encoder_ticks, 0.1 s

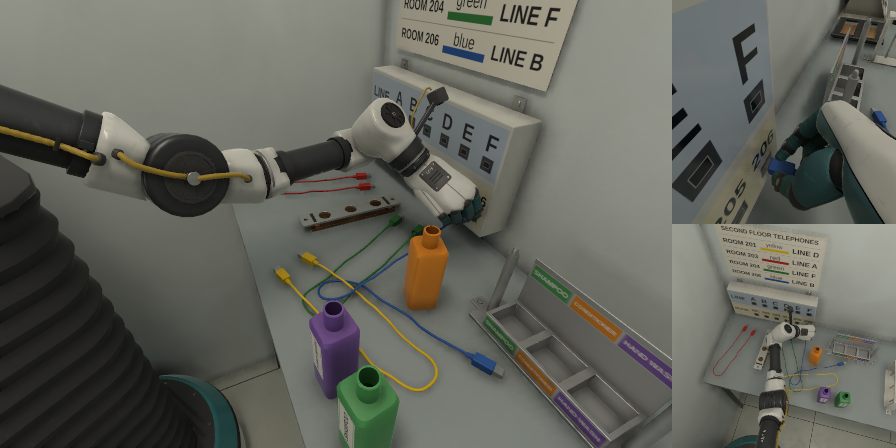R joints 44 21 40 -33 -67 126, 589 -579 95, 52 -27 -81, -45 -89 0, 2, tips 11 35 123, 16 59 125, 7 45 63, -10 43 56, -22 42 51. Torso joints 402. Base. Camera 54 -666 442, 65 46 -60, 56 -83 -2
2550,2282,2501,1668,1285,3480,2,11,35,123,16,59,125,7,45,63,-10,43,56,-22,42,51,402,0,0,2048

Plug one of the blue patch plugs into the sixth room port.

2574,2282,2454,1656,1317,3492,0,18,63,111,22,29,111,7,45,63,-10,43,56,-21,41,51,402,0,0,2048
